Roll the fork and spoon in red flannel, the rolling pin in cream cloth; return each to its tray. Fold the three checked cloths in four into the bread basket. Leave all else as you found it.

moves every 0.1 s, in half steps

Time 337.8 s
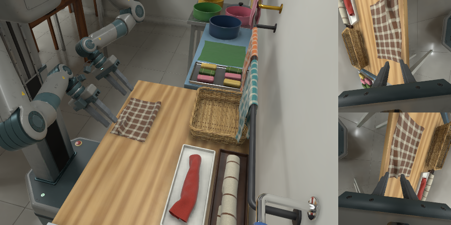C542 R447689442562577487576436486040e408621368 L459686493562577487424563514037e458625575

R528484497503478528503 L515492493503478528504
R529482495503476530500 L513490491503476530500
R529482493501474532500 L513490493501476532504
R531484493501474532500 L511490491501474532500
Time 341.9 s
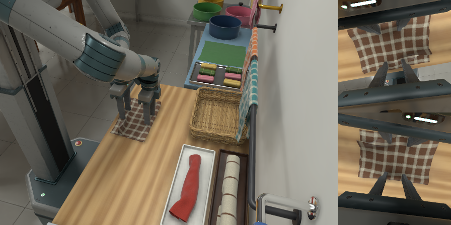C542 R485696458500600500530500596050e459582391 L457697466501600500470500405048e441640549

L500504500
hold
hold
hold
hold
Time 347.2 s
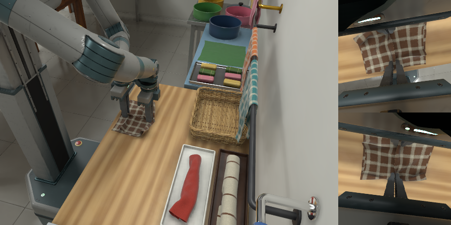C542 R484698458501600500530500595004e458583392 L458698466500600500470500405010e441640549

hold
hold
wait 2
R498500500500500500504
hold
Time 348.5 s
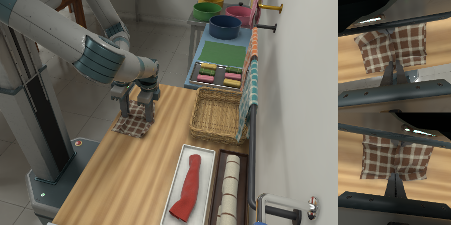C542 R484698458500600500530500595002e458583392 L458698466500600500470500405010e441640549

R500500500
L498500500
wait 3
R498490500 L498490500
R498478500 L498478502
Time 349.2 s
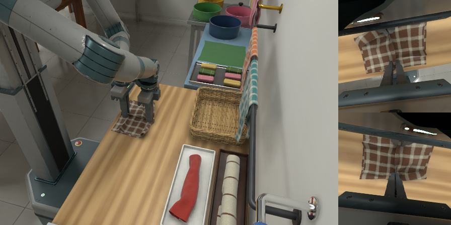C542 R484698458500600500530500595002e458583392 L458698466500600500470500405010e441640548

R498464500500500502500 L498466502500500498500
R498456500 L498456502
R498450500 L496452502500500498500
R498446498500502502500 L498448500
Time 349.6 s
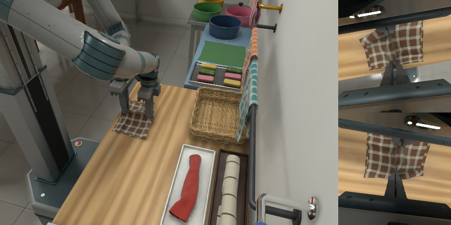C542 R484691458500600500530500595002e459579390 L458691466501600500470500405010e442640548

R498444496502506504500 L500446502500504498500
R501442494502510504500 L504442504498508498500e540480502
R505438492502516504500 L509438509498516498500e565464512
R507436491500522502500 L515436513498522498500e583452518
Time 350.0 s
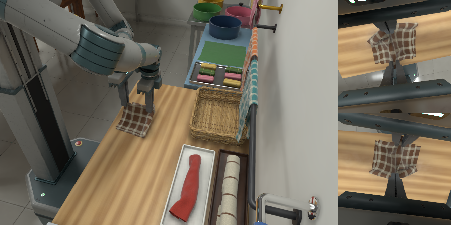C542 R485681457497600501535500594002e460573386 L458681466503600499466500406010e448637549

R509438491500528502500 L521438516500528498500e587444518
R509444489500530502500 L523442516500532498500e587438520
R513450489502532502500 L527448516500534498500e587432520
R515456489502534500500 L533456517500536498500e588426522
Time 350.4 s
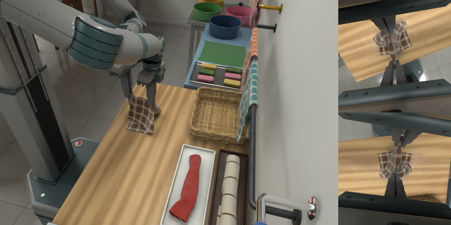C542 R487671455497600502550500586002e460568382 L463671469505600498449500414010e463627552

R519460490504540498500 L543460518502538496500e592414522
R525462490505542494500 L551462519505542494500e595402521
R527464490507544495500 L558464519507544495500e581408519
R529468489507546493500 L560466520507546495500e562422520
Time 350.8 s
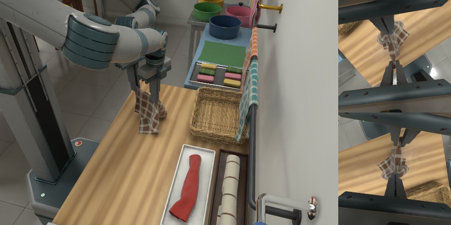C542 R490666453499600505567497574002e458565378 L470666472507600498432503426010e478612556

R527470488507544493500 L560470520507544495500
R525474490507540493500 L557474517505540492500
R521480494505534494500 L549480514505532492500
R516486495504526496500 L537486511505526494500
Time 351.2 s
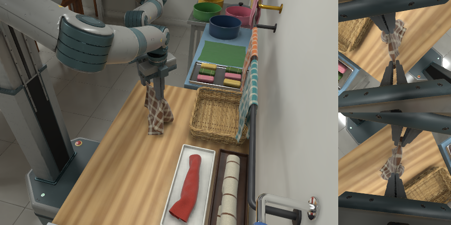C542 R496661451505599509585491552002e456564374 L481661475511599500415509448010e485602559

R510492497502516496500 L521490508
hold
hold
hold
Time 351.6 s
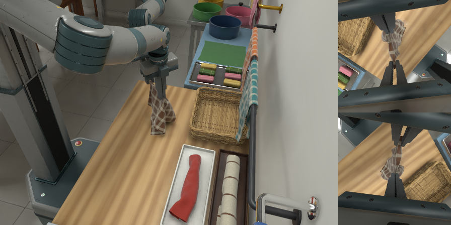C542 R497660451507599510588489546002e456564373 L484660476512599500412511454010e486600559

hold
hold
R506494501500508496500 L512496503500508496500
R516490501503514490500e500496498 L528492505503514490500
R528486503503522486500 L548486506503522486500
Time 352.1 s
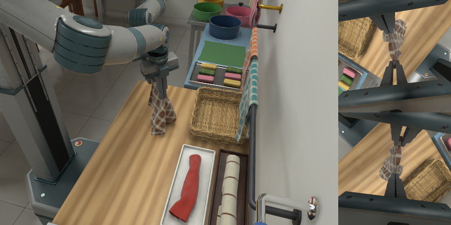C542 R499659451509599510590487543002e456564373 L487659476514599500410513457010e487599560

R536484501504524482500 L558484507506526482500
R544484500504528480500 L570482508504528480500
R550484501506530478500 L578484507504530476500
R554484501506532476500 L586484508504532476500
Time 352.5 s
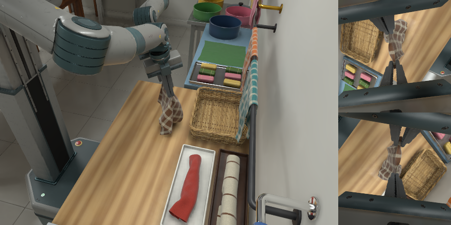C542 R507657451523597510593475525002e455564372 L500657478527596500407526475010e490594562

R560484499506534474500 L590482506504532474500
R564484500505534472500 L594482504505532472500e516458518
R566484498505532472500 L596484503505532472500
R567486496503530472500 L596486501505530472500
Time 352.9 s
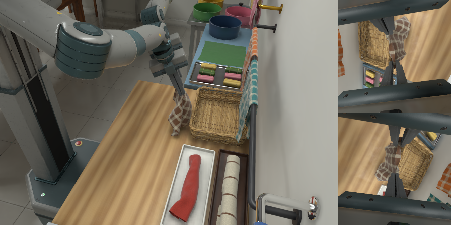C542 R519654451539592507592460506002e455567374 L517654478541591496409541494010e492587565

R567486494503526472500 L595486499502528474500
R567488494502524474500 L591490498500524476500
R567492494500520476500e510520527 L591490496500520476500
R569496494498518476500e511520531 L589496494498518476500
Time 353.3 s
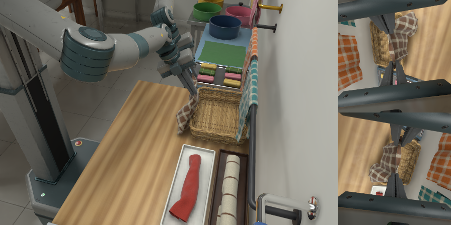C542 R531653450553585501585447493002e456571377 L533653478552585490416553507010e493583568

R573498493496516476500e513520535 L591498490498516476500
R579502491496516476500e512526541 L595502491496516476500
R583504489496516476500e512528545 L599504489496514478500
R585508488496514476500e514530549 L600508487496514478500
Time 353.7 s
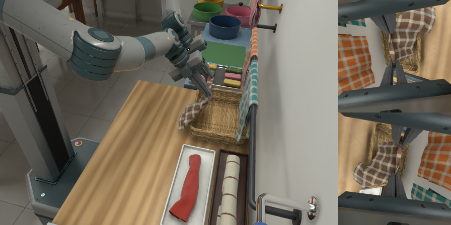C542 R545654449564577494576436486002e458575383 L550654476562577484425564514010e493582569

R583510487496512478500 L596512485494512477500
R580514485496510480500 L590514484494512479500
R576516485496510480500 L582516483494510481500
R568520484496508482500 L572520484495506484500
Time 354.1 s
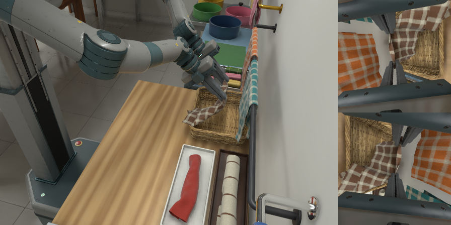C542 R559657446572568488566427484002e460580392 L566656473569568477434573517010e493584567

R562524485497504486500 L564526486497504486500e497520462
R556536483497502488500 L558536485497500488500e496526453
R550546484497500490500 L552546485497500490500e493532449
R537556487497500492500 L537556487e488540451
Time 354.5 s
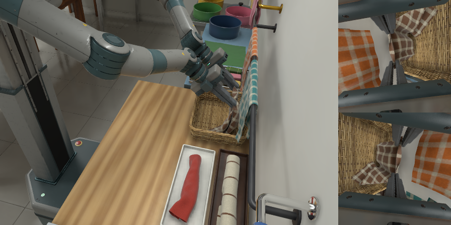C542 R569664444576563486561422484002e460585400 L577663471574563475439578517010e492588560

R523558490 L523560492498498496500e484540456
R500558498500500500500 L498560498498498500500e485536467
R480558502502500504500 L478560504500498504500
R461558509503500508500 L461558509501500508500
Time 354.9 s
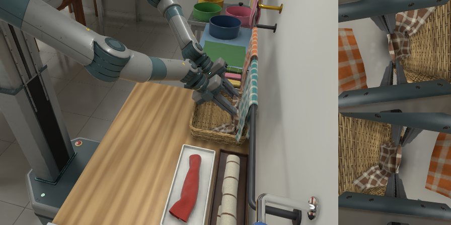C542 R570674444576563486561423484002e459591406 L577674471574563475439578516010e490594556

R451556510503500510500 L451556512503500510500
R447556513503500512500 L449554513503500512500
R447554513503500512500 L447554513505500512500
R447552513503500512500e491518505 L449552513505500512500
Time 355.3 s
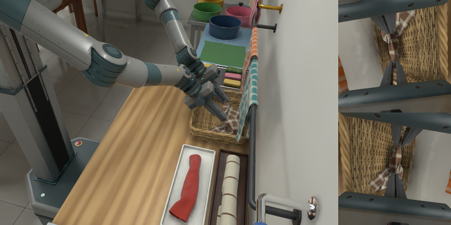C542 R561684446572569487566427483002e456596406 L568684473569568476434573517010e487598557

R447546511503500512500 L449548511505500512500
R451538512503500512500 L451540512503500512500
R455530510503500514500 L453532512503500512500
R461522509503500512500 L461522511503500512500
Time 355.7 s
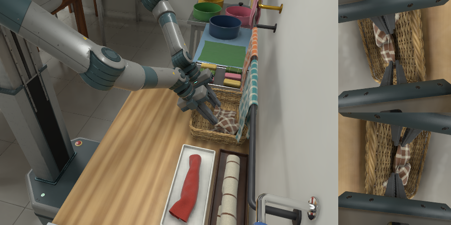C542 R554691448566574488572433482002e455598405 L560691475564574478429568519010e486601558

R467514507503500510500 L469514507503500510500
R478508504 L480508504
hold
hold
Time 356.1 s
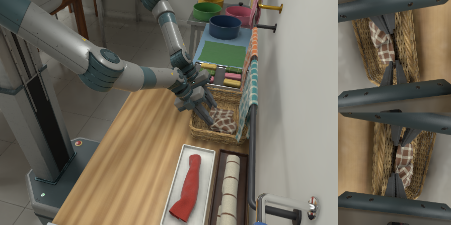C542 R550693449564576489574436481002e454599404 L557693476561576479426565519010e486601559

hold
L498496500
hold
R498496498 L498494498
L498494498
hold
R496498498
hold
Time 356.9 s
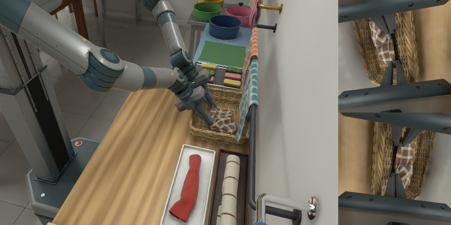C542 R550692449564576489574436481002e454599404 L558692476561576479426565519010e486601559

hold
R498498500500500500510
R498496500500500500508
hold
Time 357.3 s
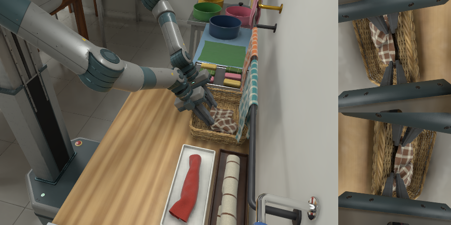C542 R550692449564576489574436481010e454599404 L558692476561576479426565519010e486601559

hold
R496496498500500500508
hold
hold
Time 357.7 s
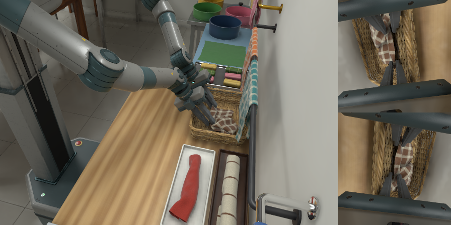C542 R550692449564576489574436481018e454599404 L558692476561576479426565519010e486601559

R498496500
R498496500500500500504 L496496500
R496494502
R490486499 L498492500e507490495
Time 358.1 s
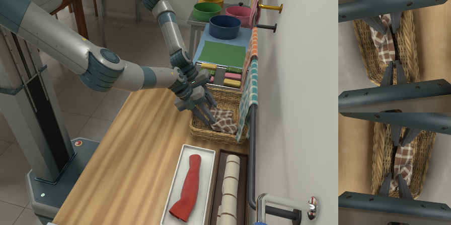C542 R550692449563577489574436481022e454598404 L557692476561576479426565519010e486601559

R484474499 L498484500
R476458494500500500504 L498472500
R465440493 L494458499
R455432486e499466440 L492446499
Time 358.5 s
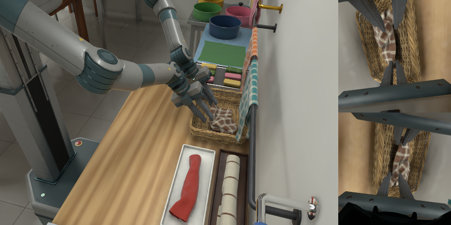C542 R546684448564576489574436481026e454596398 L557687476561576479426565519010e487598561

R449436483500500498500e495466439 L492434499
R446444475500498496500e488472435 L490424501
R445450467499494494500 L488412501502498500500
R440452456497492490503 L482400498502498498500
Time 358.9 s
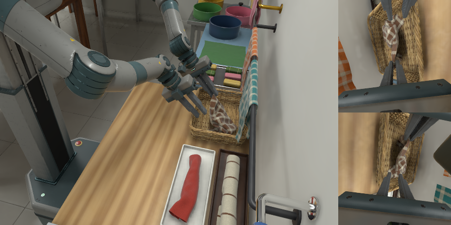C542 R537675444566575490573434483026e452591386 L556674476561576479426565519010e490592565

R436454448495488486500 L478390498502498498500
R433456444493486483500 L474382496502496496500e523442514
R431458442494484481500 L472378497e523442510
R431462444494484479500 L468380497504496496500
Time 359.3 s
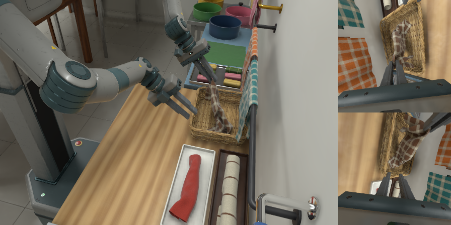C542 R527668435573568493568427490029e444588370 L552656476563575481427566519010e493582569

R429468445496482480500 L466382497
R428476451496482480500 L464390497502498498500
R430482457496482482500e428498431 L462398495500498496500
R427492465498482482500e427500439 L452408494
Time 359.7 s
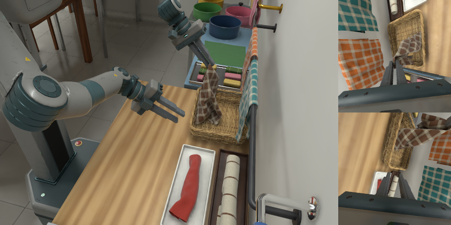C542 R514664425581558500558419500029e431588356 L546635475565574483428567519010e496574571

R424494471500480482500 L439414490
R418500476500478482500 L423418489500500498500
R413502480502474482500 L407418486500500496500
R411504482502472482500 L397420485e515472467
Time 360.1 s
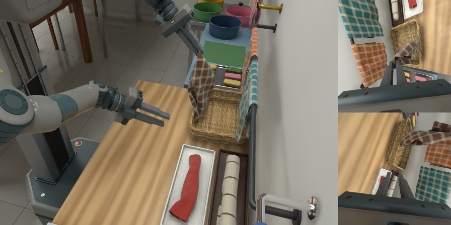C542 R502664422586550510550414506029e416589346 L534623473566573482429568518010e498569569

R411506484503472484500 L391424482500500496500
R417506486503474484500e415498460 L393432484500500496500
R425506489505476486500 L399440485
R434506494503478488500 L411452488498500498500
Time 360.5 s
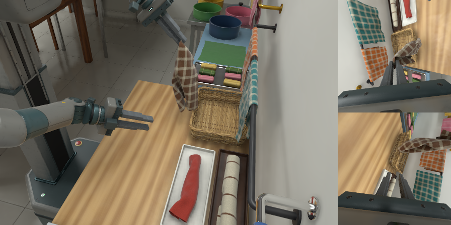C542 R486665418587541526540409511029e401589338 L514610469568571482431570519010e500565561

R446506497503482490500 L427462489e509484447
R462504501503488492500 L448474493e508476459
L472486497500498498500
hold
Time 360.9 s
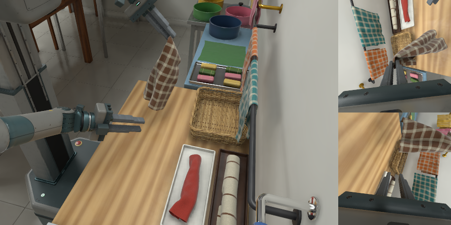C542 R480666418587537532535407512029e393589335 L506605468569570482432571518010e502562554

L498498504500500500500
R500498502
L498498504
hold
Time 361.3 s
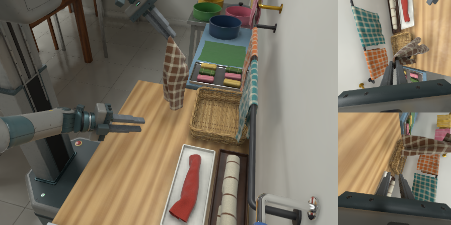C542 R480666418587537532535407512029e393589335 L506606468568571482432571518010e502562554

hold
L496500502
R500498504 L496502504
hold
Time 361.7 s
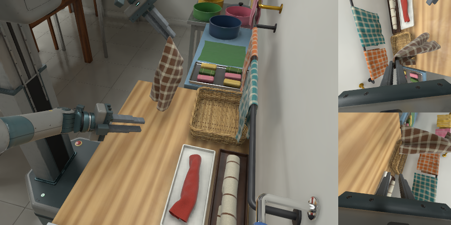C542 R480666418587537532535407512029e393589335 L506606468568571482432571518010e502562553

hold
hold
hold
hold
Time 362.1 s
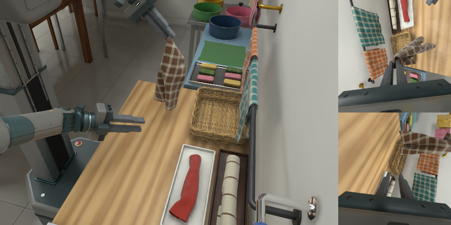C542 R480666418587537532535407512029e393589335 L506606468568571482432571518010e502562554

hold
hold
hold
hold
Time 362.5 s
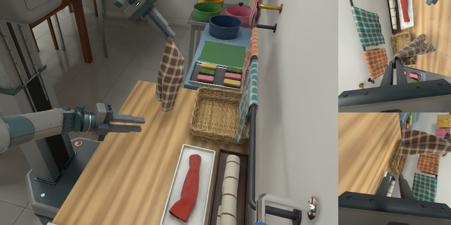C542 R480666418587537532535407512029e393589335 L506606468568571482432571518010e502562554

hold
hold
hold
hold
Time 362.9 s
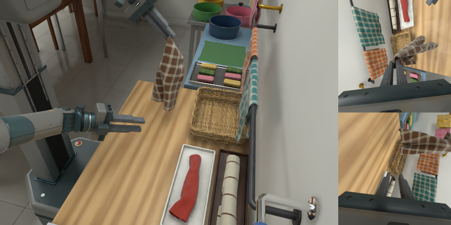C542 R480666418587537532535407512029e393589335 L506606468568571482432571518010e502562554

hold
hold
hold
hold
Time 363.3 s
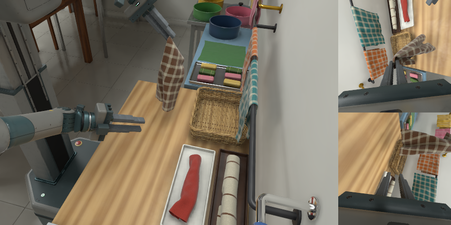C542 R480666418587537532535407512029e393589335 L506606468568571482432571518010e502562554

hold
hold
hold
hold
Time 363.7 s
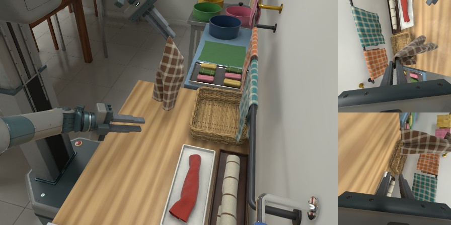C542 R480666418587537532535407512029e393589335 L506606468568571482432571518010e502562554

hold
hold
hold
hold
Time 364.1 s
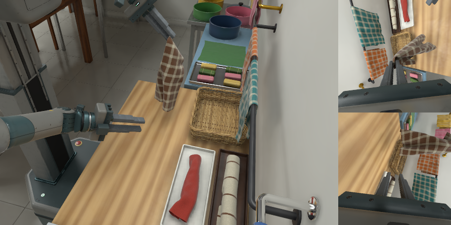C542 R480666418587537532535407512029e393589335 L506606468568571482432571518010e502562554

hold
hold
hold
hold
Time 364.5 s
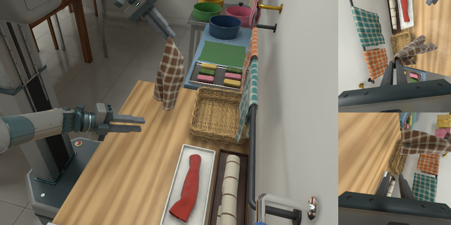C542 R480666418587537532535407512029e393589335 L506606468568571482432571518010e502562554

hold
hold
hold
hold
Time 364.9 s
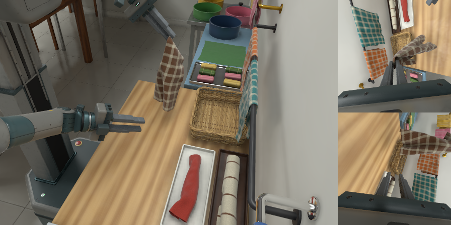C542 R480666418587537532535407512029e393589335 L506606468568571482432571518010e502562554

hold
hold
hold
hold
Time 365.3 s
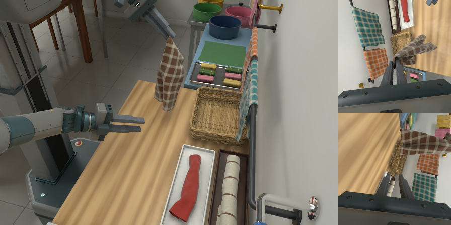C542 R480666418587537532535407512029e393589335 L506606468568571482432571518010e502562554

hold
hold
hold
hold
R496496502504504500500 L499498494500494504500e503490486
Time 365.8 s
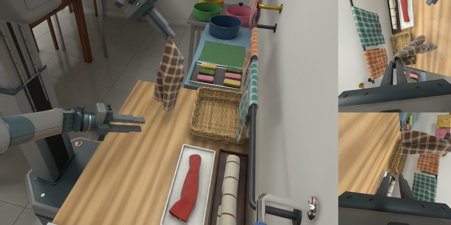C542 R480666418587537532535407512029e393589335 L506606468568571482432571518010e502562554

R494492503510508503500 L499498486501486508500e507480466
R490486503518514504500 L500500476501480512500e507470446
R488484505522518502503 L501500470503476516500e507464440
R486482505526522502500 L501500466502472518500e506456434
